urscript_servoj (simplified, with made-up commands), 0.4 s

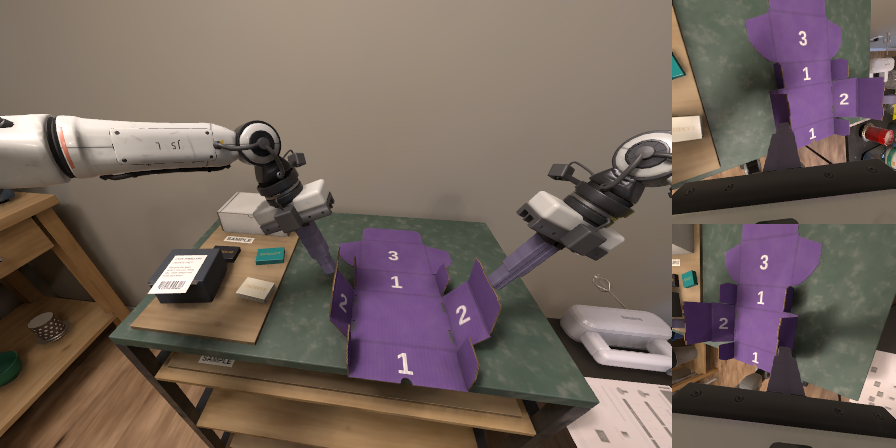R joints 99 52 -95 82 -64 81 -152, 523 -235 1023, -1 41 -91, 2 -91 -41, 0. L joints 110 35 -110 89 -57 64 -133, 513 83 1024, 2 -41 -91, 3 -91 41, 0. Torso joints 387. Base. Camera 157 13 1374, 81 12 -57, 15 -99 0
right: servoj([1.7240, 0.9042, -1.6507, 1.4288, -1.1153, 1.4221, -2.6591])
right: rq_move(255)
left: servoj([1.9183, 0.6084, -1.9246, 1.5484, -1.0012, 1.1105, -2.3243])
left: rq_move(255)
set_torso([0.387])
set_base([0.000, 0.000, 0.0000])

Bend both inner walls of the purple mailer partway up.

right: servoj([1.7263, 0.9153, -1.6463, 1.4168, -1.1151, 1.4386, -2.6771])
left: servoj([1.9221, 0.6299, -1.9215, 1.5531, -0.9997, 1.1266, -2.3382])
set_base([0.000, 0.000, 0.0001])
